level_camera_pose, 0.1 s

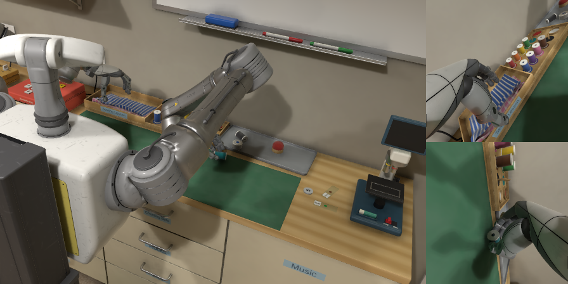R 69 821 1134, 71 71 -3, 8 -3 100, 21, tips 16 33 134, 25 71 135, 7 70 135, -11 66 131. L -325 733 1369, 11 99 9, -78 14 -61, 77, tips 11 -4 134, 25 -97 135, 6 -98 135, -12 -98 131. Base. Camera 851, 4 56 83, 100 -7 0
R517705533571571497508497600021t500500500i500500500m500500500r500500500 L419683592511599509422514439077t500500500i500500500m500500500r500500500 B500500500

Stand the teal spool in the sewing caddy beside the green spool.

R517698534570571496509496600007t500508498i500494499m500496499r500499500 Lt500499499
